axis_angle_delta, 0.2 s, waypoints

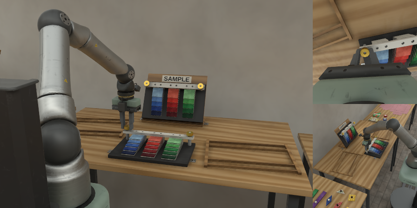R 548 9 72, 0 0 -100, -12 -99 0, 27. Base. Camera -618 -448 533, 92 26 -28, 27 -96 -1

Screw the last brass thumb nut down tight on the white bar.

position: 0.0 0.0 -0.1; rotation: 0.01 0.01 -1.00 2.5; gripper: 1.8
base: 0.0 0.0 0.0
